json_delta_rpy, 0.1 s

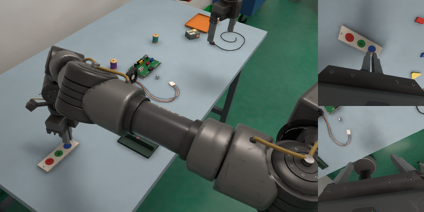R 569 -277 244, 0 0 -100, 0 -100 0, 110. L 656 332 47, 0 0 -100, 50 -87 0, 6. Base. Camera 40 608 794, 49 -55 -68, -70 -71 7

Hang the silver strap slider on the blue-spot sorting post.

{"left": {"position": {"x": 0.2, "y": 0.1, "z": -2.6}}}
